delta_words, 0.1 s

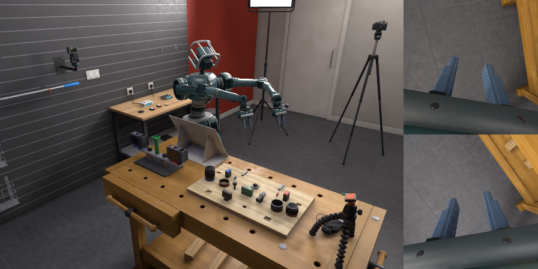R 331 819 1991, 17 92 -36, -90 -1 -45, 37. L 619 854 2132, 18 92 -36, -89 0 -45, 37. Base. Camera 969, 0 40 92, 100 1 0

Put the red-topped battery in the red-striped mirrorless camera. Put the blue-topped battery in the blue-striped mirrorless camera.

R right 0 L right 0 tipaway 0 B529535460
